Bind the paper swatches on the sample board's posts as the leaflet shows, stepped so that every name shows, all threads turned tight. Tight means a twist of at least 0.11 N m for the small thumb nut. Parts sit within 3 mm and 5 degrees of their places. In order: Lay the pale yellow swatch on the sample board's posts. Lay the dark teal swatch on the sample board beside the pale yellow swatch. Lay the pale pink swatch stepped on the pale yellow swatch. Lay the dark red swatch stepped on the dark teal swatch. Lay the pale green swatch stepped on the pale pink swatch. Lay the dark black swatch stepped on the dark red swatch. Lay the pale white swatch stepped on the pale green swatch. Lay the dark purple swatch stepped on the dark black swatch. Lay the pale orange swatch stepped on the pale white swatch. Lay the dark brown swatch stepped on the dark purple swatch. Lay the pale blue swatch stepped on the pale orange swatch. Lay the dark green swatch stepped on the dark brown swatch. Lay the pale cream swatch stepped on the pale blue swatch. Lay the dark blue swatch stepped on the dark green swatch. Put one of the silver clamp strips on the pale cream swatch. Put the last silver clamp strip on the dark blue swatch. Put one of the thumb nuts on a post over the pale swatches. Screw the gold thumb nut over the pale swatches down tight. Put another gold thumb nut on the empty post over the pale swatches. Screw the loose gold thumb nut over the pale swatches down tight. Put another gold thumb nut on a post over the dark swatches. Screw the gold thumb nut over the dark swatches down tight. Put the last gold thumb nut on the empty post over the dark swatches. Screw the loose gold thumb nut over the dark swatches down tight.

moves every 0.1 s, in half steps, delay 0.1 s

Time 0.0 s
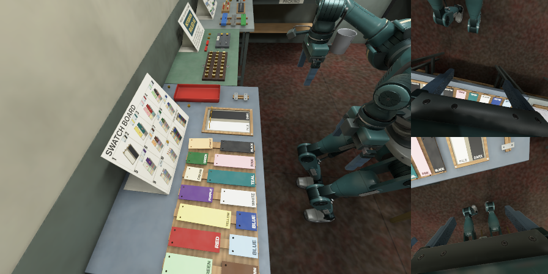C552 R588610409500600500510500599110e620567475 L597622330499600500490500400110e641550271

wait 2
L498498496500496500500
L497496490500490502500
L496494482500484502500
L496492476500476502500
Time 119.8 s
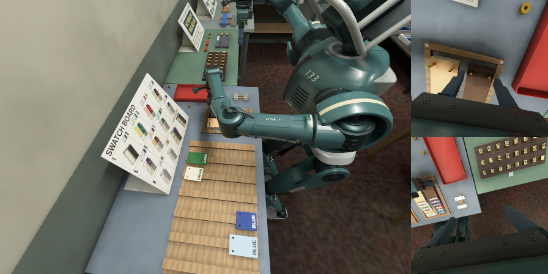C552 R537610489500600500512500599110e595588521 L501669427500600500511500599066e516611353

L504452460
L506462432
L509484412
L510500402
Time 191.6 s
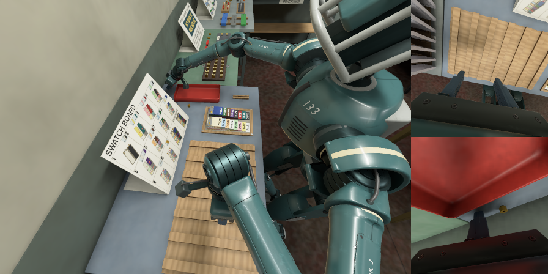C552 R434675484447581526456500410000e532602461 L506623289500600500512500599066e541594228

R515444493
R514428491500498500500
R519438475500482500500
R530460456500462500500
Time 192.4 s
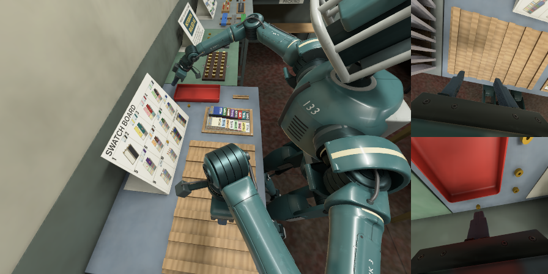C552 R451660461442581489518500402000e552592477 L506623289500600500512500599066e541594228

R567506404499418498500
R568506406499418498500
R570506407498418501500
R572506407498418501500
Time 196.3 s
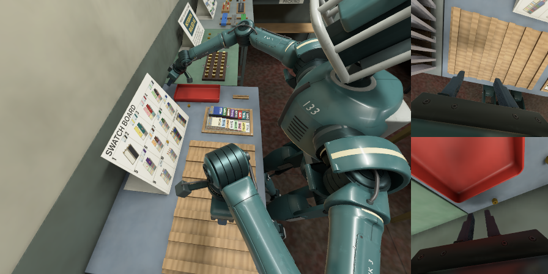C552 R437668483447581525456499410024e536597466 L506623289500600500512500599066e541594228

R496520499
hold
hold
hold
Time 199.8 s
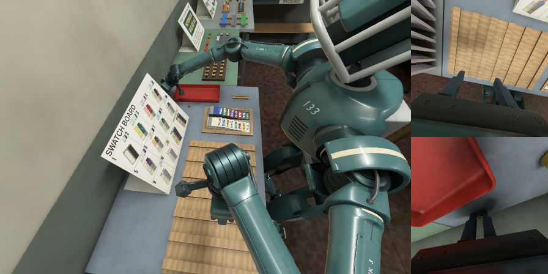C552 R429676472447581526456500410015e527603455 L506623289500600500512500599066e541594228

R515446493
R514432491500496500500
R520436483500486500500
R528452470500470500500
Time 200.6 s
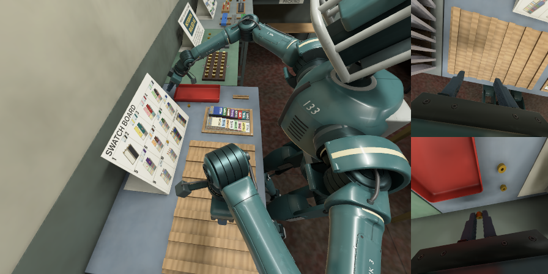C552 R445660455442581495508500400015e545591473 L506623289500600500512500599066e542594228

R576506418500416500500
R578506417499416498500
R578506417499416498500
R579506419497416499500e513520506
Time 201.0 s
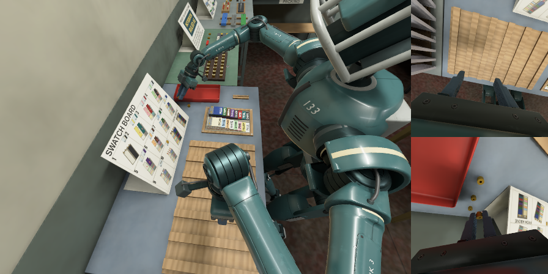C552 R462661437456581462565501424015e554596479 L506623289500600500512500599066e542594228

R582506422497416499500e503514501
R584506422499416498500e492510496
R584506424499418498500
R583506426499418498500
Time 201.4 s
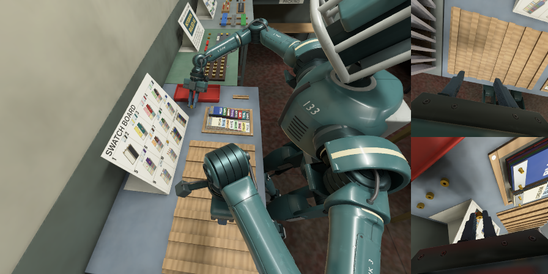C552 R480662420486581443597500477015e554598479 L506623289500600500512500599066e541594228

R575504435499424498500
R564504445499436498500
R548504459499452498500
R534502474500468500500
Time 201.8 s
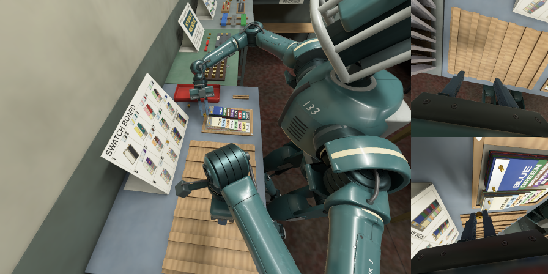C552 R494663408515581444597500525015e548600475 L506623289500600500512500599066e541594228

R517500488500484500500
hold
hold
R500500500
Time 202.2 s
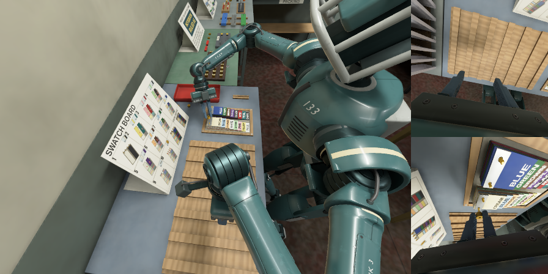C552 R496663407519581445595500532015e547600475 L506623289500600500512500599066e541594228

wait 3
R499502498
R502504493
R503504491
R503504491
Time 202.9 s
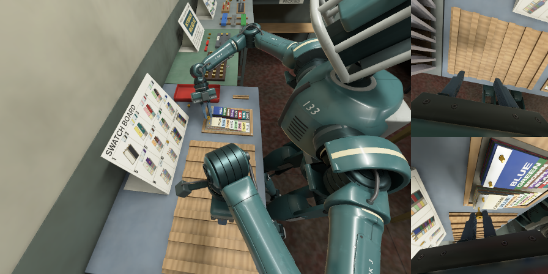C552 R496663405519581445595500532015e547601474 L506623289500600500512500599066e541594228

R501504491
R501504491
R503504491
R504506492
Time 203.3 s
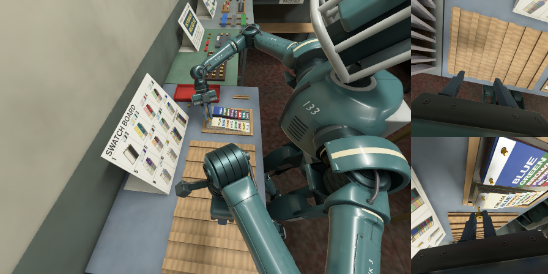C552 R497664403519581445595500532015e546601474 L506623289500600500512500599066e541594228

R503506495
R501508496
R499510498e497498499
R500510500e497498499
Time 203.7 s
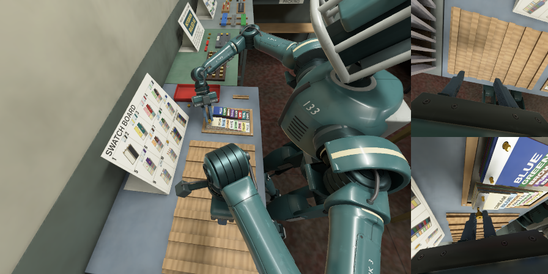C552 R497666402519581445595500532015e546601474 L506623289500600500512500599066e541595228

R500500500e503502501
hold
hold
hold
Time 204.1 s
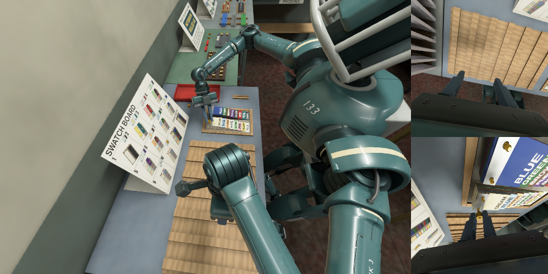C552 R497666402519581445595500532015e546601474 L506623289500600500512500599066e541594228

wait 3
R499500503
R497502505
R497502503
R497500499
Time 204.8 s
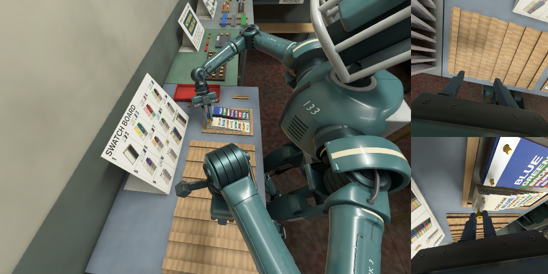C552 R497666403519581445595500532015e546602474 L506623289500600500512500599066e542594228

R499500496
R503500497
R504500501
R503502503
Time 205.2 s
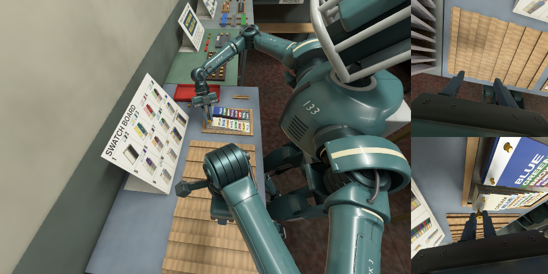C552 R497666403519581445595500532015e546602474 L506623289500600500512500599066e541594228

R501504502
R500504500
R500506500
R500508500
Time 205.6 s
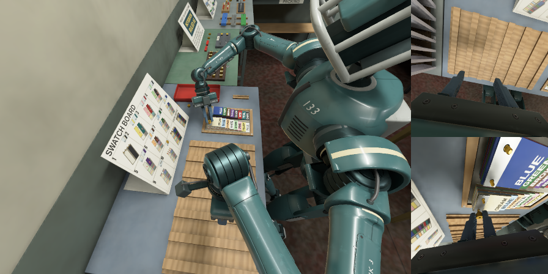C552 R497667403519581445595500532015e546602474 L506623289500600500512500599066e541594228

R500508500
R500506500
hold
R500500500
hold
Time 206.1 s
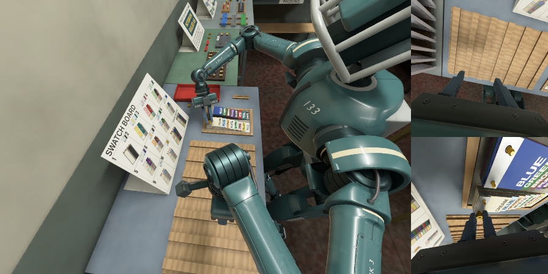C552 R497667403519581445595500532015e546602474 L506623289500600500512500599066e542594228

hold
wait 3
R500500500500500500510
R500500500500500500508
hold
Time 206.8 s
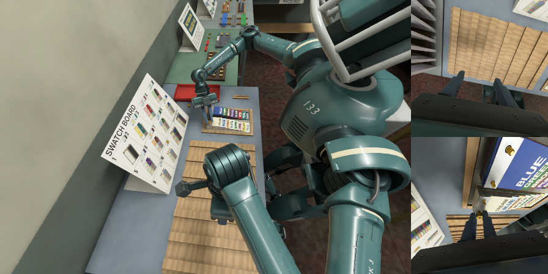C552 R497667403519581445595500532021e546602474 L506623289500600500512500599066e541594228

hold
R500500500506476504500
R502502499518436511500
R501502497525410517500
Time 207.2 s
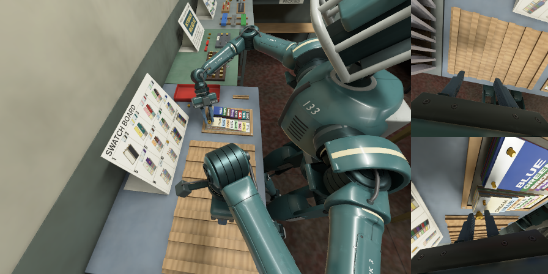C552 R497667403524583451589501545023e541602470 L507623289500600500512500599066e541594228

R500502500524402522500e442478445
R501502502520402527500
R499502503514404531500
R499502503510404530500
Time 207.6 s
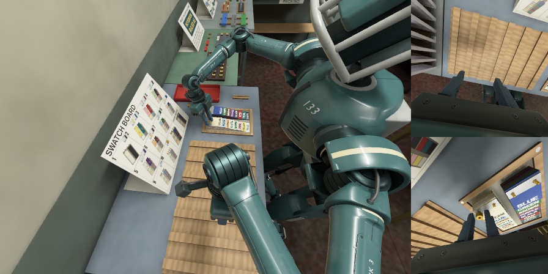C552 R497668403528595491526501596023e531598460 L506623289500600500512500599066e542594228

R498500501504402532500e496482495
R498502501496402533500
R498502501489402531500
R498502501490424522487
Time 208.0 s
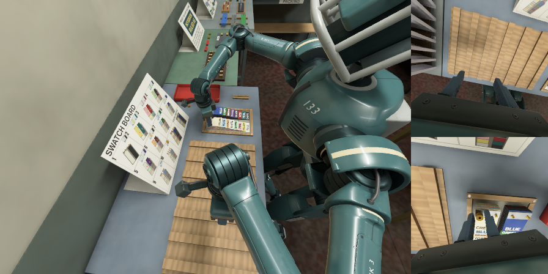C552 R497668403508600503461500592023e533595463 L506623289500600500512500599066e542594228

R500500500495464510500
hold
hold
hold
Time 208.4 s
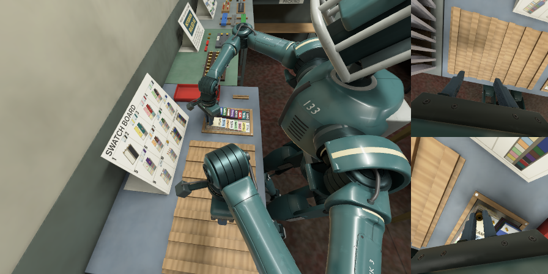C552 R497668403500600500439500579015e535596465 L506623289500600500512500599066e542594228

hold
R498500501500528500500
R498500501500576500500e500494500
R500500500500606500500
R500500500500616500500
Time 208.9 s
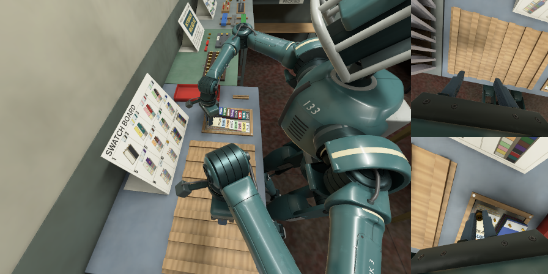C552 R497668403500600500483500599015e535595464 L506623289500600500512500599066e541595228

R500500500498618501500
R500500500498618501500e500498500
R500500500498618501500
R500500500500618500500
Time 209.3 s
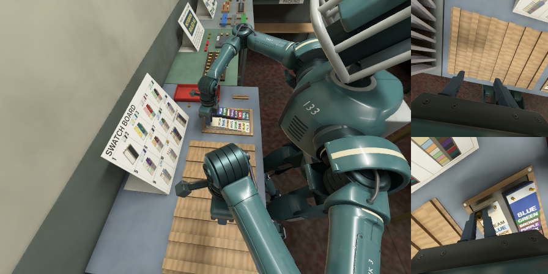C552 R497668403501600500558500581015e535596465 L506623289500600500512500599066e542593228

R500500500500618500500
R500500500499618503500e503500501
R500500500499618503500
R500498500500618500500
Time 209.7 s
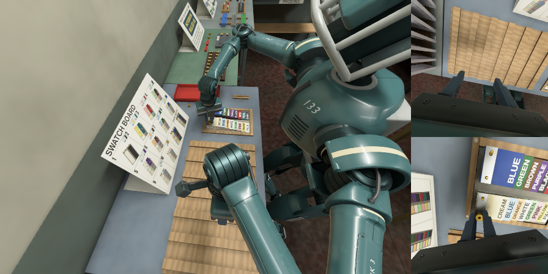C552 R497669403500600500600500494015e535596465 L506623289500600500512500599066e541595228

R500498500500618500500
R500498500498618501500e500500500
R500498500498620501500
R500500500498618501500
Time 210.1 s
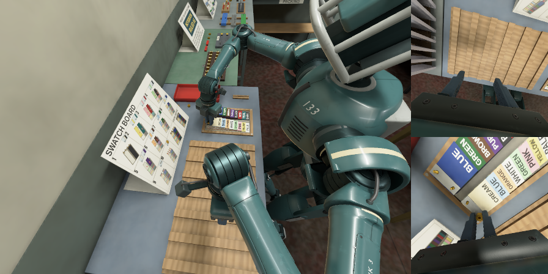C552 R497668403500600500557500418015e535597465 L506623289500600500512500599066e542594228

R500500500500618500500e500500500 Le500502500
R500498500500618500500
R500498500500618500500
R500498500500618500500
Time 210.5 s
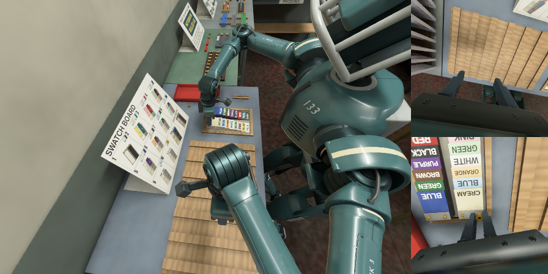C552 R497669403500600500482500402015e535598465 L506623289500600500512500599066e542594228

R500498500500618500500e498500501
R500498500501618502500
R500498500501618502500
R500498500498618501500e501500502
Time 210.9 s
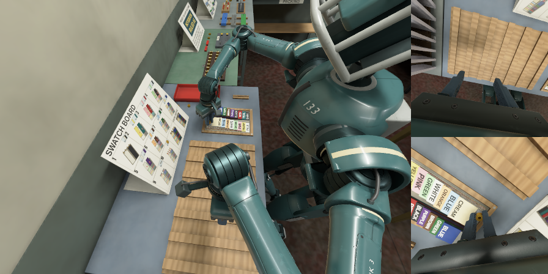C552 R497669403500600501412500453015e535599465 L506623289500600500512500599066e542594228

R500500500498592501500
R500498500500544500500
hold
hold
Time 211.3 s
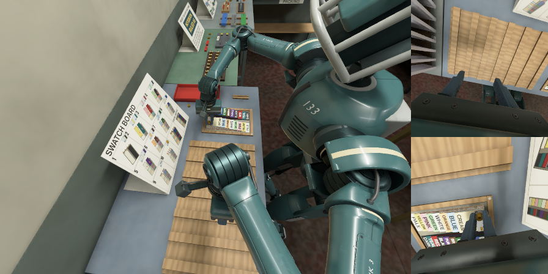C552 R497669403500600500400500504015e535599465 L506623289500600500512500599066e542594228

hold
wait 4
R500498500500500500510
R500498500500500500508
hold
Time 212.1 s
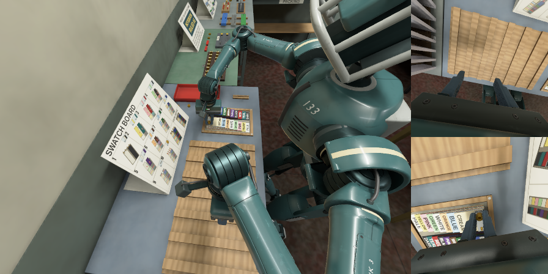C552 R497668403500600501400500504022e535598465 L506623289500600500512500599066e542594228

hold
R500500500500472500500
R500500500500426500500
R500500500500394500500
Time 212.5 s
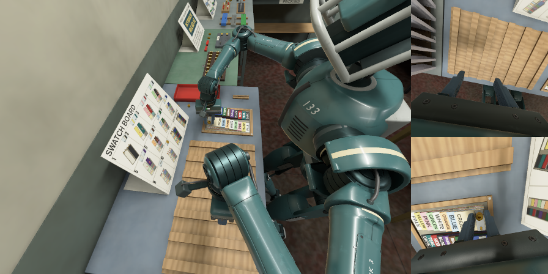C552 R497668403500600500401500488023e535598465 L506623289500600500512500599066e542594228

R500500500500382500500e501494502
R500500500502382499500
R500500500502382499500
R500500500500382500500
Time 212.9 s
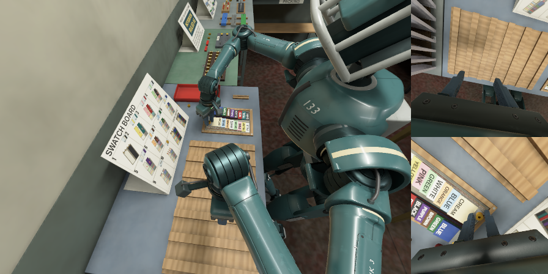C552 R497668403500600500446500416023e535598465 L506623289500600500512500599066e542594228

R501500502500382500500e502492499
R500500500500382500500
R499500498500382500500
R500500500502382499500
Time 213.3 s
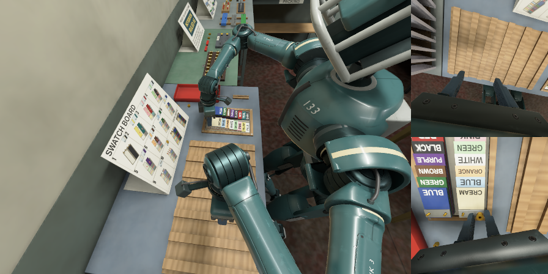C552 R497668403500600500543500410023e535597465 L506623289500600500512500599066e542594228

R501500502502382499500
R500500500500382500500e499494498
R500500500500382500500
R500500500500382500500
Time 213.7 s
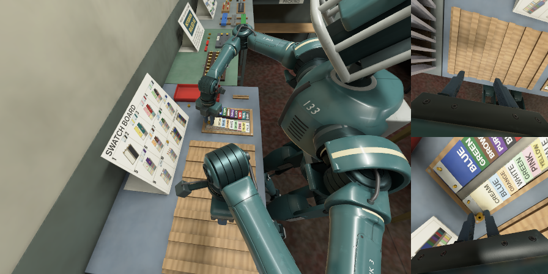C552 R497668403500600500595500467023e535596465 L506623289500600500512500599066e542594228

R500500500502384499500
R500500500502382499500
R500500500502382499500e500492500
R500500500500382500500
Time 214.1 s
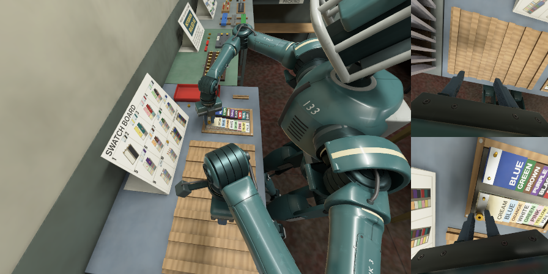C552 R497668403500600500584500554023e535596465 L506623289500600500512500599066e541594228

R500498500502382499500
R500498500502382499500
R500500500501382497500e497494497
R500502500501382497500
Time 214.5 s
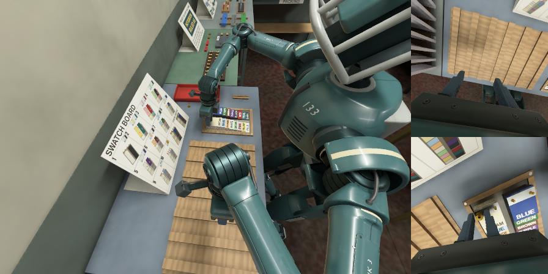C552 R497668403500600500511500599023e535595464 L506623289500600500512500599066e541594228

R500502500500382500500
R500500500500408500487
R500498500500458500500
R500500500500490500500
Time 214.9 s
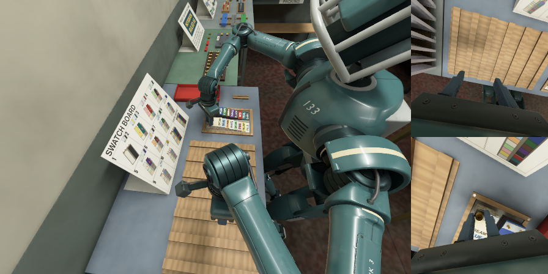C552 R497668403500600500441500580016e535595464 L506623289500600500512500599066e542594228

hold
R500500500500528500500
R500500500500576500495e500496500
R500500500500606500504
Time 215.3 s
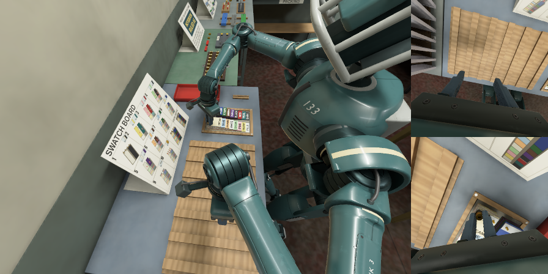C552 R497668403500600500453500588015e535595464 L506623289500600500512500599066e542594228

R500500500500616500500
R500500500500618500500
R500500500498618501500e503498503
R500500500498600501500
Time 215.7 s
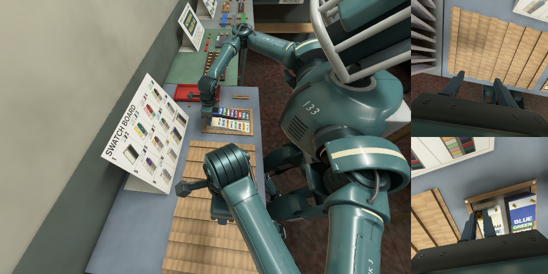C552 R497668403501600500549500587015e535596464 L506623289500600500512500599066e541595228

R500500500500568500500
R500500500500546500500
R500500500500540500500
R500500500500540500500
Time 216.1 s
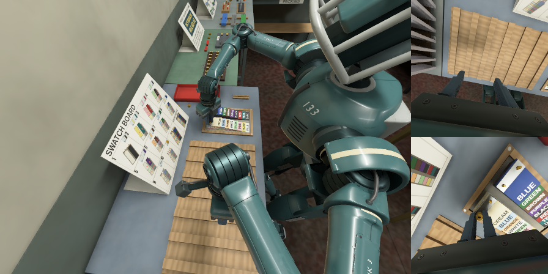C552 R497668403501600500578500562015e535596465 L506623289500600500512500599066e541595228

R500500500500538500500
R500500500500556500500
R500500500500588500500
R500500500501610502500e501498502
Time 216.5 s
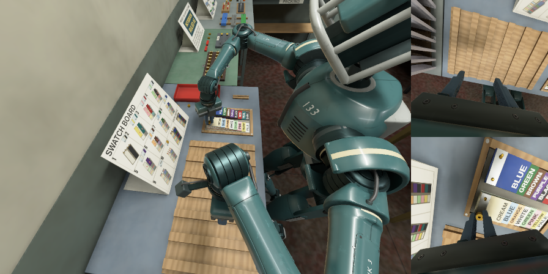C552 R497668403501600500597500526015e535597465 L506623289500600500512500599066e541595228

R500500500499618503500
R500500500498618501500
R500500500498618501500e499498498
R500500500500618500500
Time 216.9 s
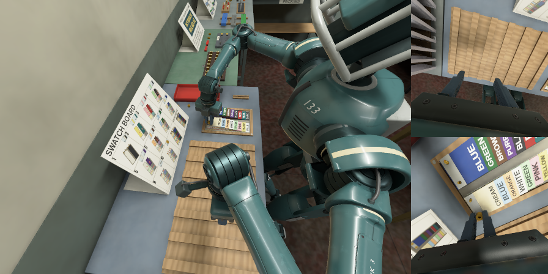C552 R497668403500600499581500441015e535597465 L506623289500600500512500599066e542594228

R500500500500618500500
R501500502500618500500
R500500500500618500500e499500498
R500500500498618501500
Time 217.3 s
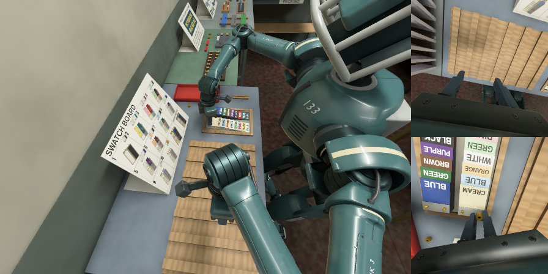C552 R497668403500600500504500400015e535597465 L506623289500600500512500599066e542594228

R500500500498618501500
R500500500500618500500
R500500500500618500500e502496499
R500500500500618500500
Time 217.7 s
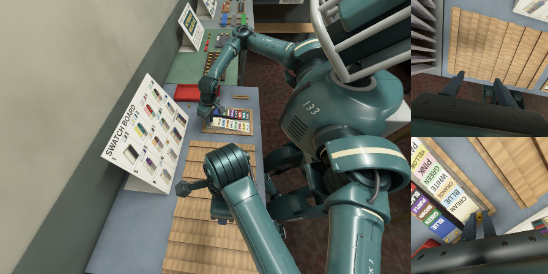C552 R497668403500600500424500435015e535598465 L506623289500600500512500599066e541594228

R500500500500618500500
R500500500500592500500
R500500500500544500500
hold
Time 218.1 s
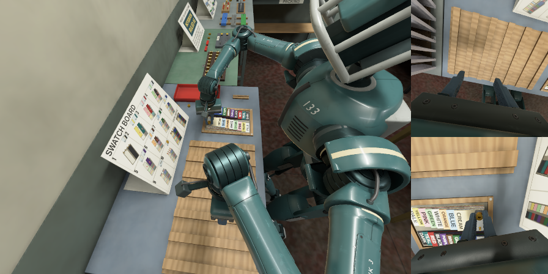C552 R497668403500600501400500503015e535598465 L506623289500600500512500599066e541594228

hold
hold
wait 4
R500500500500500500510
R500500500500500500508
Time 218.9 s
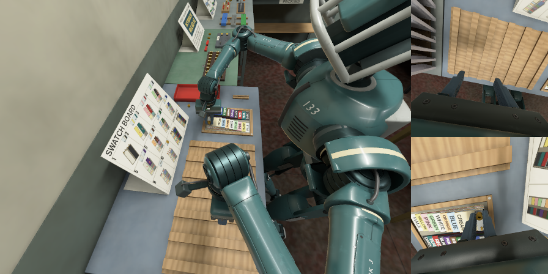C552 R497668403500600501400500504020e535598465 L506623289500600500512500599066e541594228

hold
hold
R500500500500472500500
R500500500500426500500
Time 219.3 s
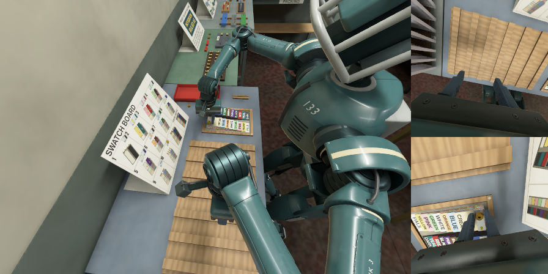C552 R497668403500600501400500496023e535598465 L506623289500600500512500599066e541594228

R500500500500394500500e501496504
R500500500500382500500
R500500500500382500500
R500502500500382500500e503492501
